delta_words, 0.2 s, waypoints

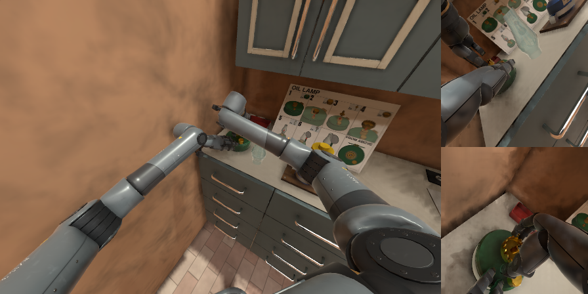R 90 443 632, 0 100 1, 50 -1 87, 63, tips 17 7 124, 27 86 125, 6 87 125, -13 42 58. L -7 503 513, 13 99 11, -83 17 -54, 27, tips 58 -103 74, 34 -145 95, 6 -148 107, -22 -144 97. Base. Head -17 41. Camera 530, 0 66 75, 100 0 0

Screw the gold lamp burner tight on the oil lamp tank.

R right 1 down 2 away 1 tipnear 1 open 23t500488500i501514500m500513500r500499505 L down 7 tipnear 1 tipleft 1 close 1t500500500i500501501m499501500r500499499 B500500500 E498500
